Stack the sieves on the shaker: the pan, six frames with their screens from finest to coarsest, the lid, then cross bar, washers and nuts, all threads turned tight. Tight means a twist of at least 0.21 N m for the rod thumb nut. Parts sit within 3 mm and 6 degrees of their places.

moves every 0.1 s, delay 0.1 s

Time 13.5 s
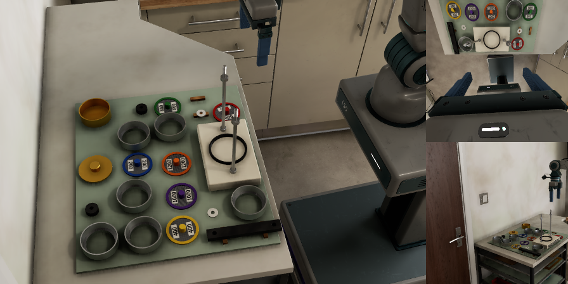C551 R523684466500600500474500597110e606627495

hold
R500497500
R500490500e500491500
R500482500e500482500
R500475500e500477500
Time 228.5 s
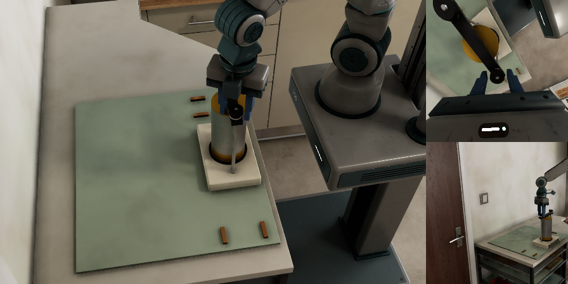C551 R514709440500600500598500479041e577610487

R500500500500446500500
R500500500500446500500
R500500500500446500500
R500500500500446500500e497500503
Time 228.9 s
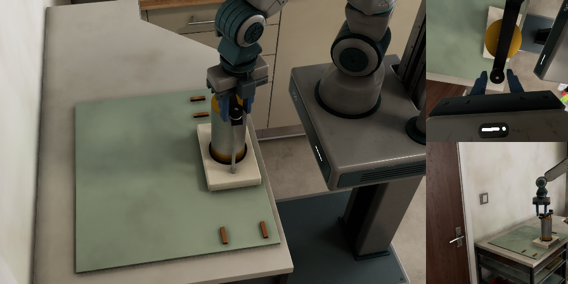C551 R514709440500600500579500562041e577610487

R500500500500446499500
R499500501500445499500
R500500500500445500500
R501500500500446500500
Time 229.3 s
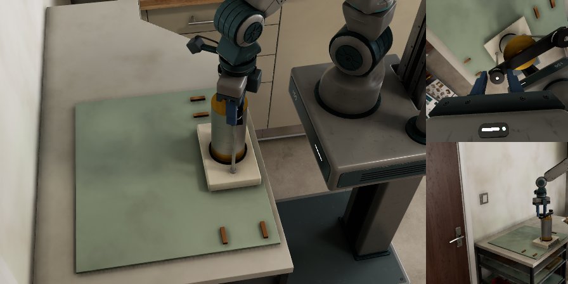C551 R514709440500600500521500598041e576610489

R501500500500446500500
R500500500500446500500
R500500500500446500500e497501505
R500499500500446500500
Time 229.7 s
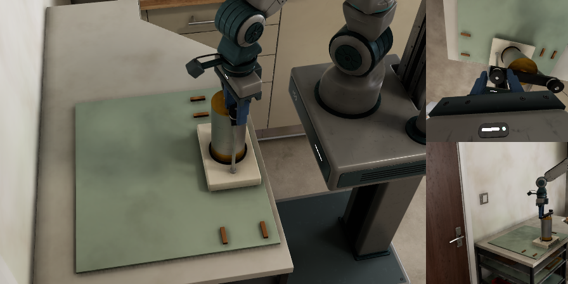C551 R514709440500600500446500584041e576610489

R499499501500446500500
R500500500500446500500e485502518
R501500500501446500500
R500500501500446500500
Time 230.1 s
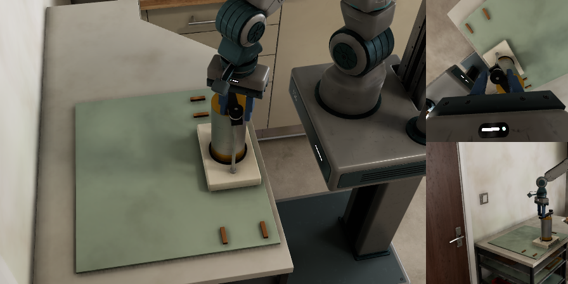C551 R515709440500600500401500512041e570611496

R500500501500446500500
R500500500500446500500
R499500500501446500500
R499499500500446500500
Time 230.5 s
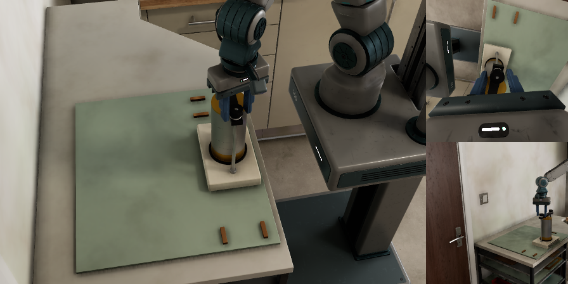C551 R515709440500600500416500446041e559614507

R500499500500447500500
R500500501500447500500
R500501500501446500500
R500500499501450500500
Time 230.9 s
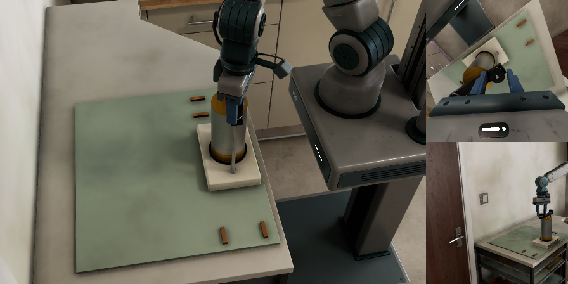C551 R515709440500600500488500401041e540626521

R500500500500468500500
hold
hold
R500500499500500500460
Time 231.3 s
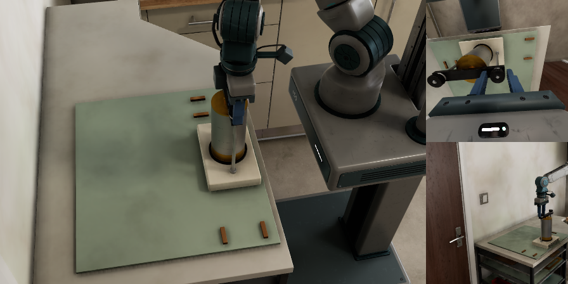C551 R515709440499600500517500401041e535631524

hold
hold
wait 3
R500500500500522500500
R500500500500544500500e530475483
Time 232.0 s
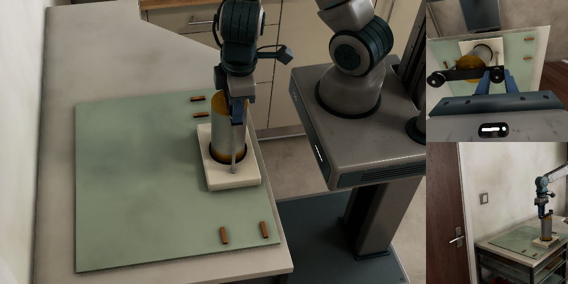C551 R515709440500600500515500401028e537629523

R500500500500554500500
R500500500500554500500
R500500500500554500500
R500500500500554500500
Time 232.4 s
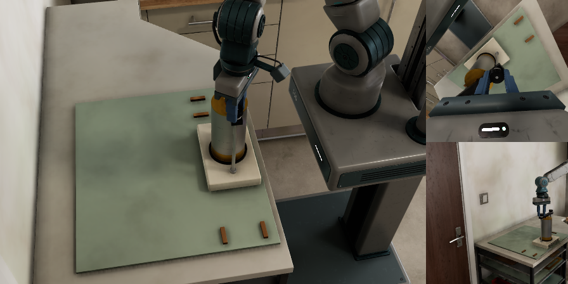C551 R515709440500600500442500419028e552618513

R500501500500554500500
R500501500501554501500
R500501500501554501500
R500501500501554500500
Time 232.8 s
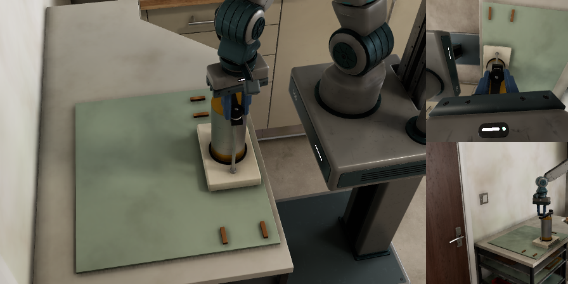C551 R515709440500600500401500484028e566612501

R500501500500554500500
R500501499500553501500
R500501499501553501500
R500501500501554500500
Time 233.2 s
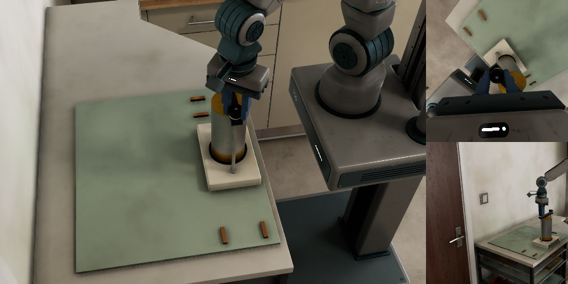C551 R515709440500600500419500558028e575610490

R500501500500554500500
R499501500500554501500
R499501500500553501500
R499501500500553501500
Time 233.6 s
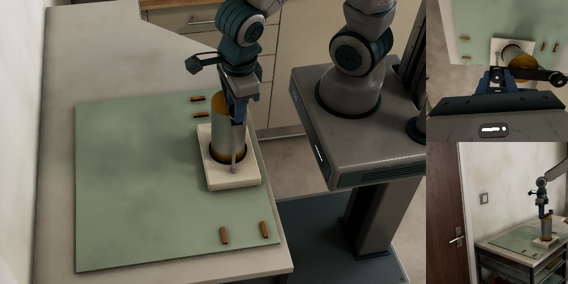C551 R515709440500600500474500597028e577610488

R500501500500554500500
R500501500500554500500
R500501500500554500500
R500501500500554500500
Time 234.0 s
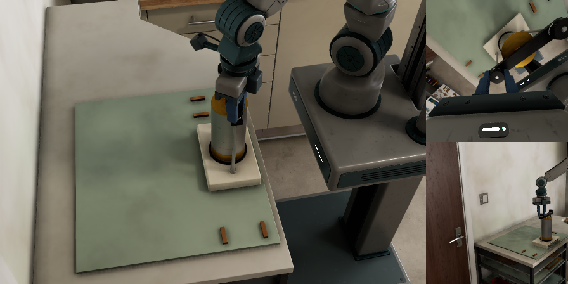C551 R515709440500600500550500587028e577610488

R500501500500554500500
R500501500501554500500
R500501500501554500500
R500501500500554500500
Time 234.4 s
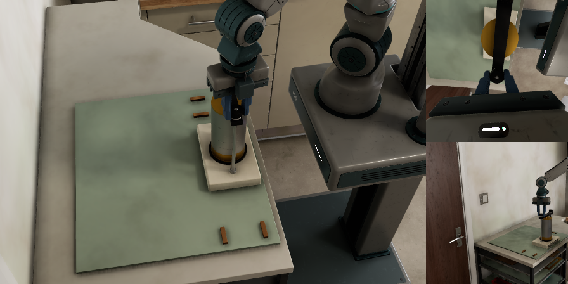C551 R515709440500600500599500517028e577610488

R500501500500554500500
R500501500500551500513
R500501500500533500500
hold
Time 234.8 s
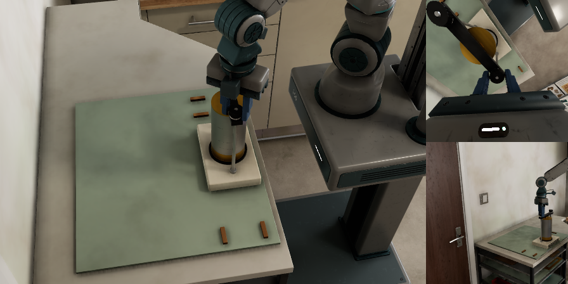C551 R514709440500600500588500452041e577610488

hold
hold
hold
R500500500500478500500
R500500500500457500500
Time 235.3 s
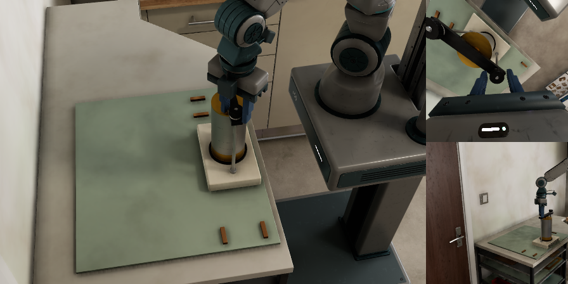C551 R514709440500600500582500443041e577610488

R500500500500447500500
R500500500500446500500
R500500500500446500500
R500500500500446500500
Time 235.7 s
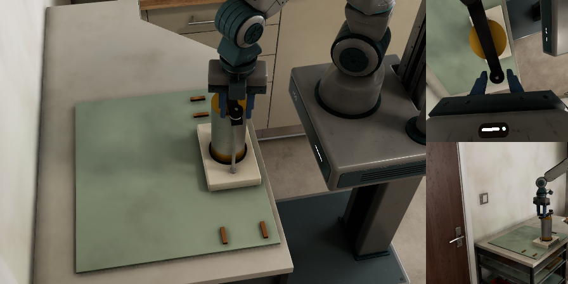C551 R514709440500600500600500508041e577610488

R500500501500446500500
R500500501500446500500e498500504
R500500500500446500500
R499499501500443499500
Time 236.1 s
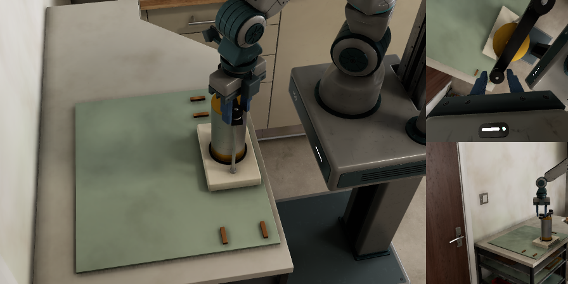C551 R515709440500600500560500580041e576610488

R500499500500443499500
R500500500500446500500
R500500500500446500500
R501500500500446500500
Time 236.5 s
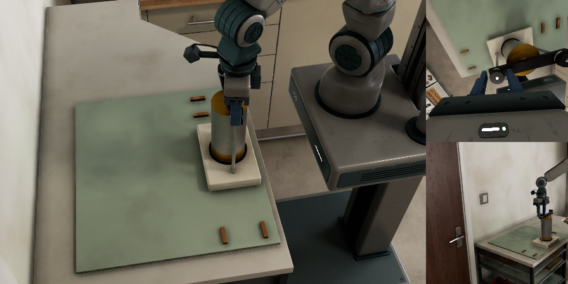C551 R514709440500600500483500599041e576610489

R500500500500446500500
R500500500500446500500e494501507
R500500500500446500500
R499500501500446500500
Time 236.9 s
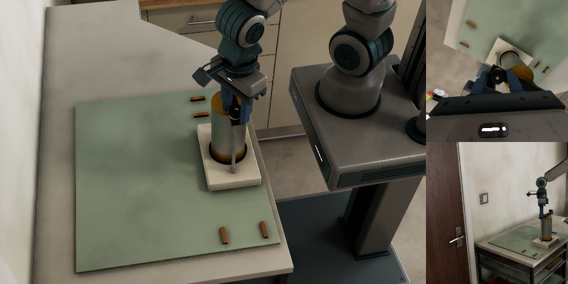C551 R515709440500600500424500565041e575610490

R500500500501446500500e476505528
R500500500501446500500
R500500501500446499500
R500500501500446499500
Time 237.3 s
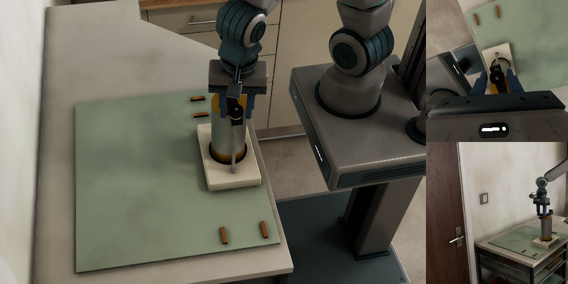C551 R514709440500600500402500482041e562613504

R500499500500446500500
R500500500500447500500
R500500500500447500500
R500500500500446500500
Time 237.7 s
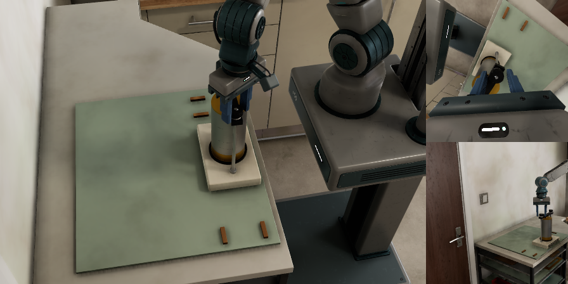C551 R514709440500600500435500424041e550619514

R500500500500446500500e467525520
R500500500500450500500
R500500500500468500500
hold
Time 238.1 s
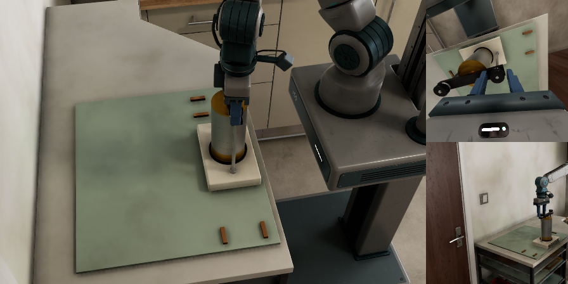C551 R514709440500600500506500400041e536629523

hold
R501500500500501500460
R500500500
hold
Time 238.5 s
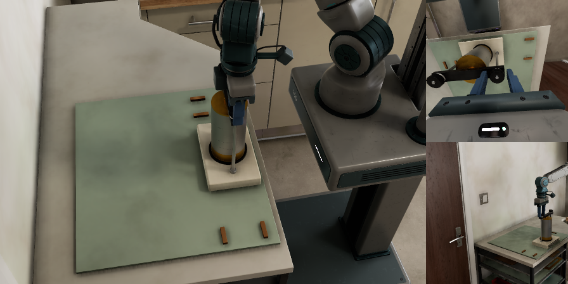C551 R515709440500600500516500401028e534631524

hold
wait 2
R500500500500522500500
R500500500500544500500
R500500500500554500500
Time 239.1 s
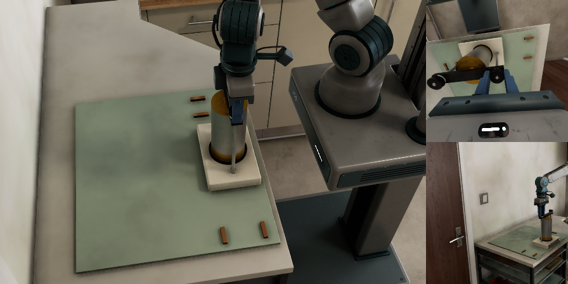C551 R515709440500600500496500400028e540627521

R500500500500555500500
R500500500500555500500
R500500500501555500500
R500501500501554500500
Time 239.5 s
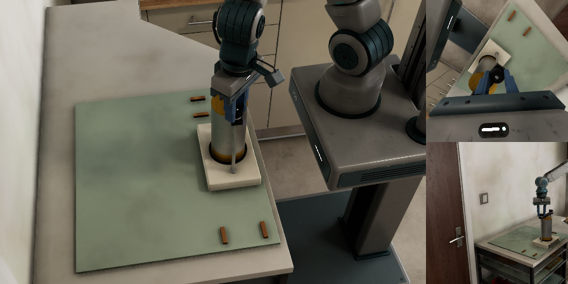C551 R515709440500600499426500433028e554617511

R500501500501554500500
R500501500501555500500
R500501499501555500500
R500501499501555501500
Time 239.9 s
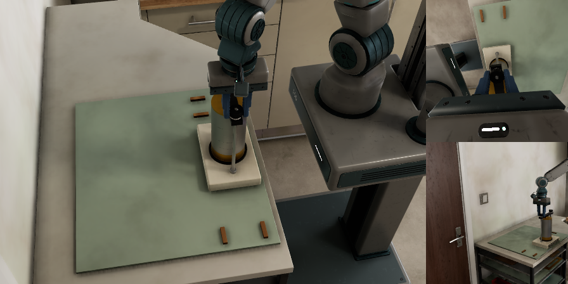C551 R515709440500600500400500496028e565612501

R500501499500554501500
R500501499500554501500
R499501499500555501500
R499501500500555501500
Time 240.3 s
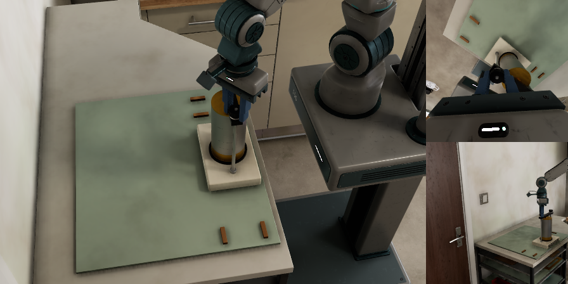C551 R515709440500600500435500576028e575610489

R499501500500554501500
R499501500500554501500
R499501500500554500500
R499501500500548500500
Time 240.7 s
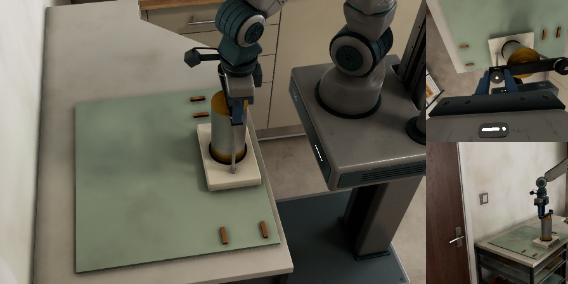C551 R515709440500600500508500600028e577610488

R499501500501541500500
R499501500501535500500
R500501500500531500500
R500501500500527500500
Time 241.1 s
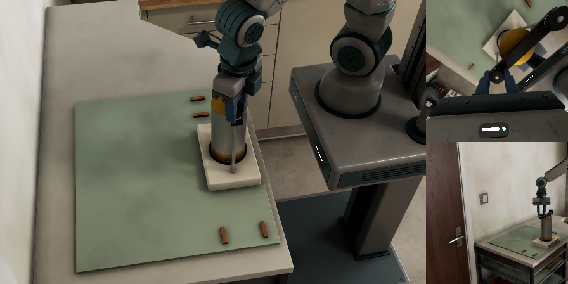C551 R515709440500600500557500582028e576610488

R500501500500523500500
R500501500501520500500
R500501500501516500500
R500501500500510500500
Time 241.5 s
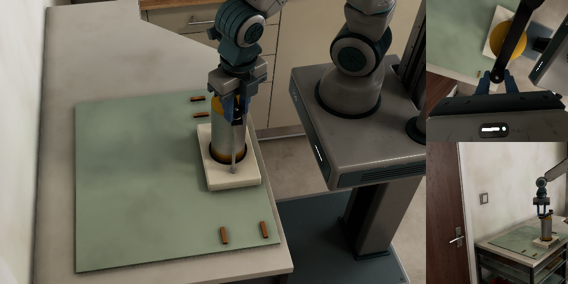C551 R515709440500600500583500555028e576610488

hold
hold
R500501500500509500500
R500501500500516500500
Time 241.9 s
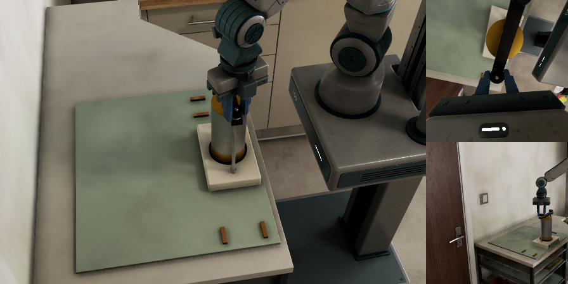C551 R515709440500600500587500549028e577610488

R500501500500513500500
R500501500500506500500
hold
hold
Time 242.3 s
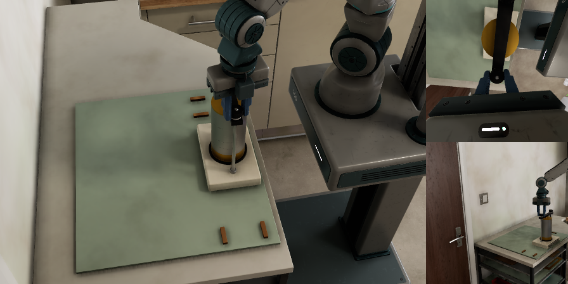C551 R515709440500600500593500537028e577610488

R500501500500501500516
hold
hold
hold
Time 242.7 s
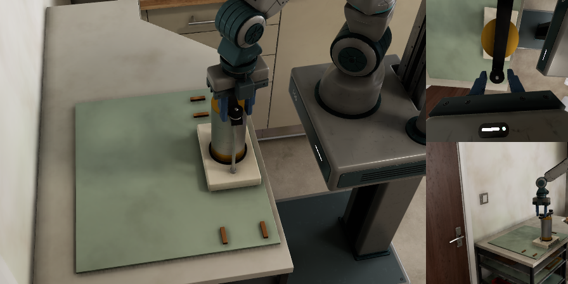C551 R514709440500600500593500536044e577610488

hold
hold
R500488500
R501475501500500500540
R506463501500500500540e539501475
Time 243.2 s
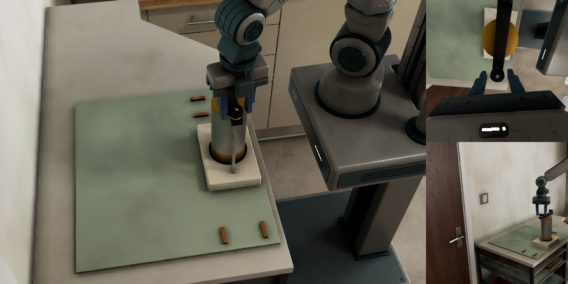C551 R514705440500600500593500536055e582610485

R510457501500500500540e544503471
R511462501500500500526e538505477
R511473501e526505486
R507486502
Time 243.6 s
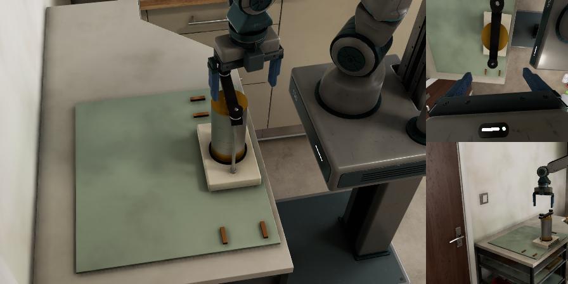C551 R518690441499600499593501536110e595611477

hold
hold
hold
hold
